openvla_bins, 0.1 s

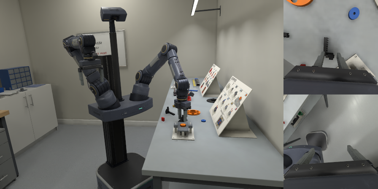R -280 -75 1108, 6 97 25, -77 20 -60, 110. L 264 154 1263, 6 97 25, 49 19 -85, 40. Base. Camera 511, -6 -97 -25

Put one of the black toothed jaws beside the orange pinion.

128 128 128 128 128 128 255 128 128 128 128 128 128 1 128 128 128
